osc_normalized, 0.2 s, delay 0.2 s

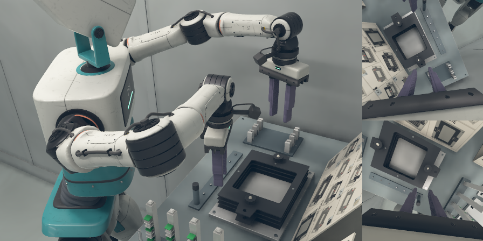R 385 -153 115, 0 0 -100, -24 -97 0, 38. L 566 18 190, 0 0 -100, -65 76 0, 39. Base. Camera 348 -1000 828, -5 84 -53, 100 2 -6

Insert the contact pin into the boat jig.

[-0.123, 0.045, 0.018, -0.002, -0.009, 0.588, 0.41, 0.000, 0.000, 0.000, 0.000, 0.000, 0.000, 0.40, 0.000, 0.000, 0.000]
